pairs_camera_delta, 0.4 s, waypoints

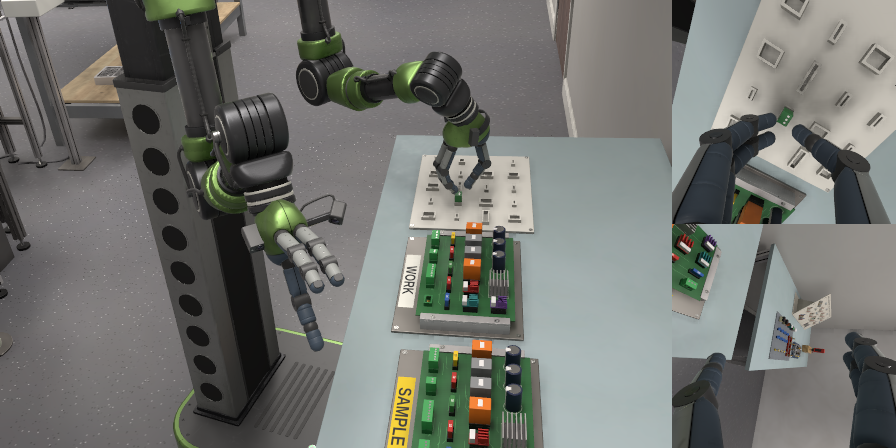R -19 97 825, 40 77 -49, 9 -57 -82, 126, tips 0 -75 146, 12 74 147, -12 74 147. L 246 -82 1444, -1 83 55, 97 -13 21, 17, tips 0 18 146, 12 -17 146, -12 -16 147. Base. Camera 787, -8 -84 -54

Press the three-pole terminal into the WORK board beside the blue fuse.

R: position x=+0 y=+1 z=+0 index index_x=+0 index_y=+0 index_z=+0 middle middle_x=+0 middle_y=+0 middle_z=+0 | L: position x=+0 y=+3 z=+3 rotation rx=+0.3 ry=-0.1 rz=-0.1 grip=-1 thumb thumb_x=+0 thumb_y=+0 thumb_z=+0 index index_x=+0 index_y=+0 index_z=+0 middle middle_x=+0 middle_y=+0 middle_z=+0 | base forward=+0 left=+0 turn_left=+0.0
